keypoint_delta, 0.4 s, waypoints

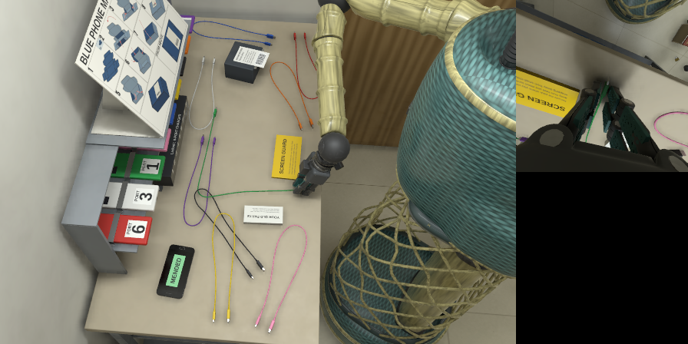R 139 1371 790, -31 95 0, 1 0 -100, 16. Base. Camera 1396, 0 85 52, 100 0 0

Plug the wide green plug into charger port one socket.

R500498501500499494500499503 B500500500
